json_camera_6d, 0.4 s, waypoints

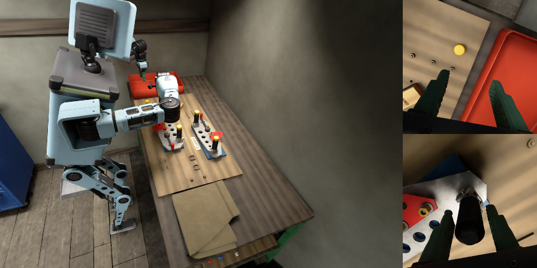R -233 -168 1321, -8 74 67, 0 -67 74, 42. L -401 -387 1427, -9 74 67, -47 -62 63, 52. Base. Camera 903, 9 -74 -67
{"right": {"position": [-0.233, -0.168, 1.321], "rotation": [-0.996, -0.065, -0.055, 0.002, -0.670, 0.742], "gripper": 0.042}, "left": {"position": [-0.401, -0.387, 1.427], "rotation": [-0.877, 0.261, -0.404, -0.473, -0.619, 0.626], "gripper": 0.052}, "base": [0.000, 0.000, 0.000]}

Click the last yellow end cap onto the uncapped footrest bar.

{"right": {"position": [-0.223, -0.216, 1.269], "rotation": [-0.996, -0.065, -0.055, 0.002, -0.670, 0.742], "gripper": 0.042}, "left": {"position": [-0.398, -0.331, 1.462], "rotation": [-0.877, 0.260, -0.405, -0.473, -0.620, 0.626], "gripper": 0.052}, "base": [0.000, 0.000, 0.000]}
